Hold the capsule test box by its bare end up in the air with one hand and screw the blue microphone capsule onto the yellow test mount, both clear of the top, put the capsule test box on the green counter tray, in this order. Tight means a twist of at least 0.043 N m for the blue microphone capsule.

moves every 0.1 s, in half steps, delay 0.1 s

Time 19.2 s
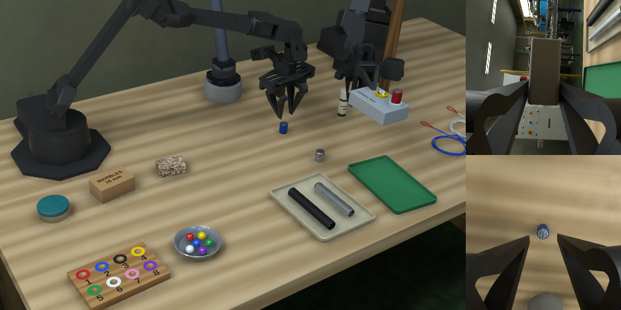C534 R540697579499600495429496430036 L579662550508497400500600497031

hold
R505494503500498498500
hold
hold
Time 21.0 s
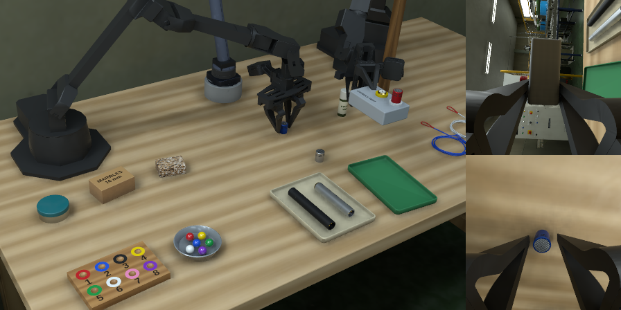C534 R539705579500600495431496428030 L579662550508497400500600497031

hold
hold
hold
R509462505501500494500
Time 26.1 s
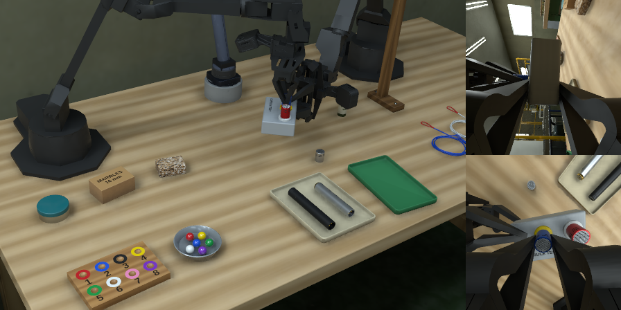C534 R536670548499600497479497402019 L534676557445500417500600500031

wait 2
R502490502499544496500
R505490503499588494500
R505490503501622492500
R505490503501628492500
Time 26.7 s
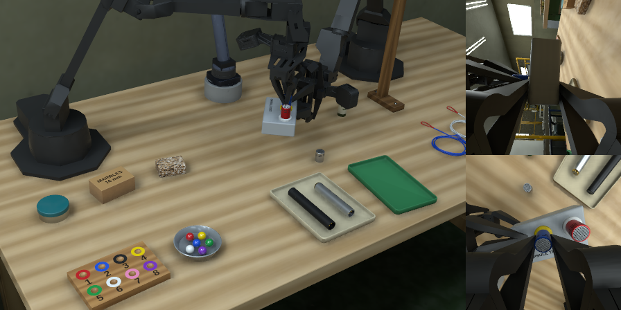C534 R536670548499600497450497413019 L534676557445500417500600500031

R507488503501630492500
R507488503501630494500
R507488503501630494500
R508488501501630494500
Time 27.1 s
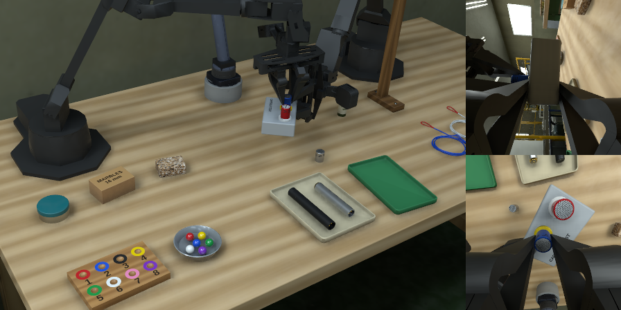C534 R536670549499600497404499474019 L534676557445500417500600500031

R508486501501630492500
R508486499501630492500
R508484497501630492500
R508484497501630492500
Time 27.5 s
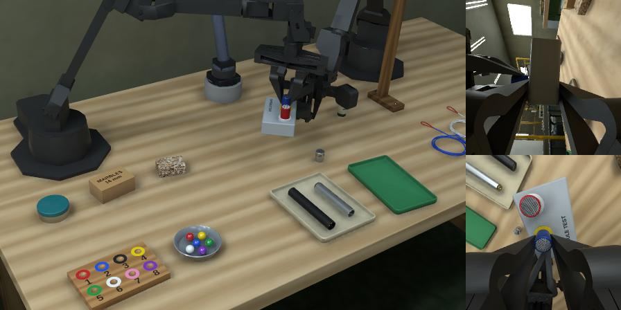C534 R537670549499600497413501549019 L533676558445500417500600500031

R508484497501630492500
R506482497501630492500
R506482497501630492500
R505482495501630492500
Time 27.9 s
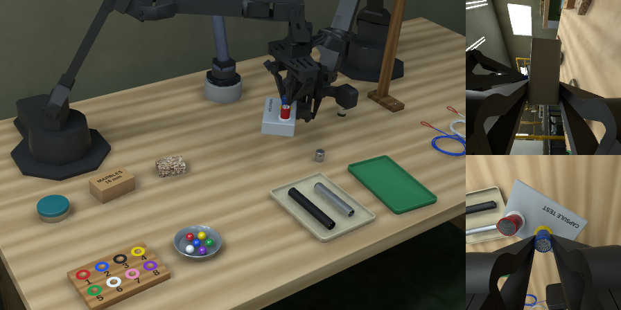C534 R537670548499600497473503596019 L533676558445500417500600500031

R505482495501630492500 L495470495
R505480495501632492500
R503480495501630492500
R503480495501630490500
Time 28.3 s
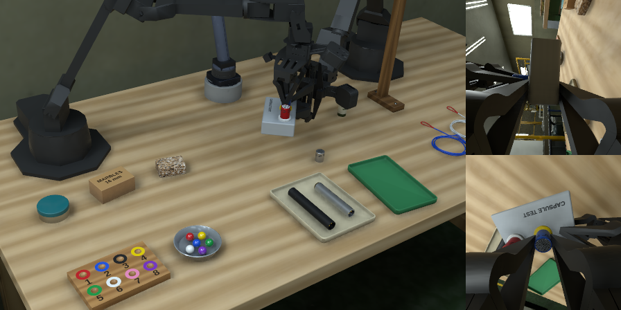C534 R537670548499600497549503587019 L533676557445500417500600500031

R502480498501630490500
R502480498501632490500
R500480500501632490500
R498478500499630490500
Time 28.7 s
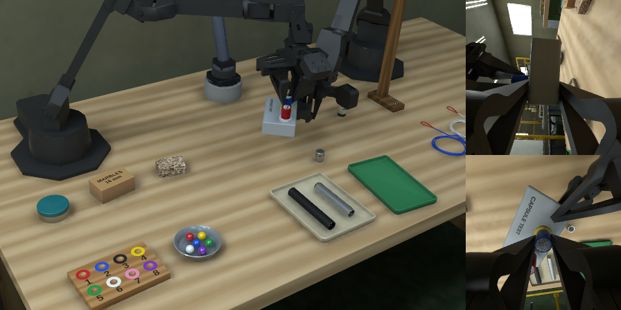C534 R537670547499600497596502527019 L534676557445501416500600501031

R498478502499630490500
R496476503499630490500
R496474503501628490500
R497474505501628490500
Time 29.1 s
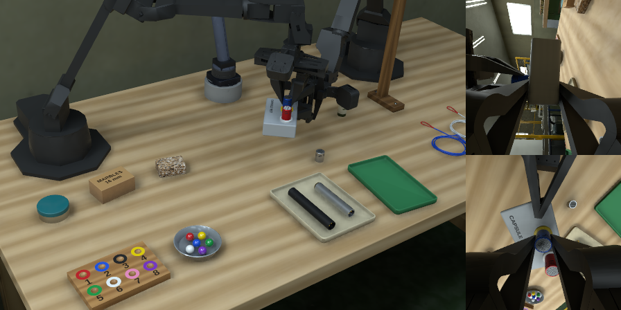C534 R536670547499600497587500451019 L534676557445501416500600501031

R496474503501630490500
R498474502499624490500
R498472502499586492500
R498472500499544492500
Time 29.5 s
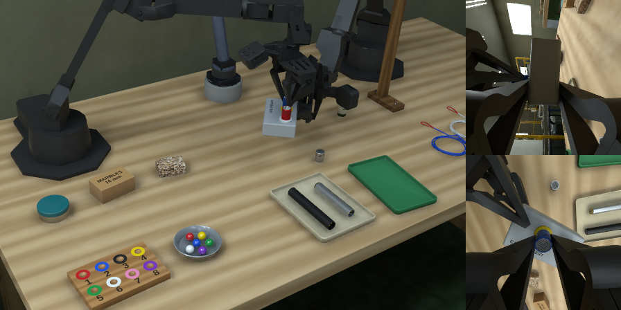C534 R536670547498600497530498405019 L534676557445501416500600501031

hold
R500472500
R500472500499502494512
hold
